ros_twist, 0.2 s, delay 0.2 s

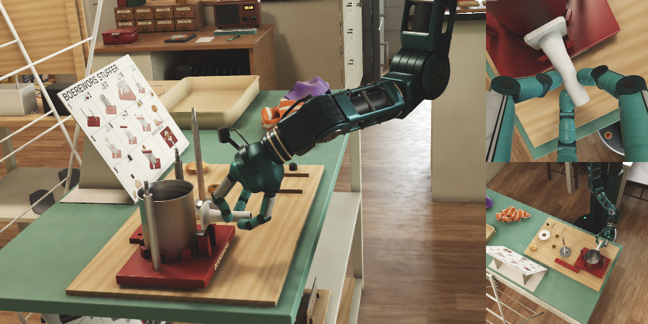R 351 354 107, 49 -6 -87, -59 -75 -28, 18, tips 0 -15 150, 18 11 151, -14 8 151. Base. Camera -261 1348 629, 48 -81 -34, -87 -48 -8

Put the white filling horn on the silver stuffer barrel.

twist: {linear: {x: 0.000, y: -0.001, z: -0.014}, angular: {x: 0.00, y: 0.00, z: 0.00}}
gripper: {position: 0.003}
thumb: {thumb_x: 0.000, thumb_y: 0.000, thumb_z: 0.000}
index: {index_x: 0.000, index_y: 0.000, index_z: 0.000}
middle: {middle_x: 0.000, middle_y: 0.000, middle_z: 0.000}
cmd_vel: {linear: {x: 0.000, y: 0.000}, angular: {z: 0.00}}
